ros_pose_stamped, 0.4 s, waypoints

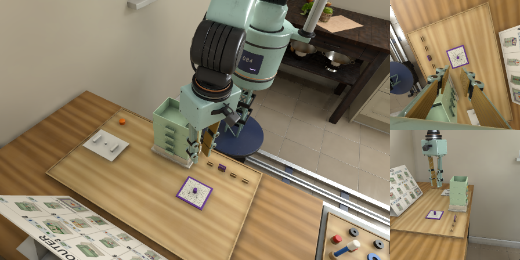R 909 77 228, -2 -1 -100, 89 -45 -1, 34. Base. Camera 1316 220 784, -63 -26 -73, -47 88 9
pose: {position: {x: 0.9092, y: 0.0765, z: 0.2277}, orientation: {x: -0.851, y: -0.525, z: 0.010, w: 0.001}}
gripper: {position: 0.0338}
base: {forward: 0.0000, left: 0.0000, turn_left: 0.000}

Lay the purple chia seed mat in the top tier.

pose: {position: {x: 0.9242, y: 0.0881, z: 0.0712}, orientation: {x: -0.922, y: -0.387, z: -0.002, w: -0.001}}
base: {forward: 0.0001, left: -0.0001, turn_left: 0.000}
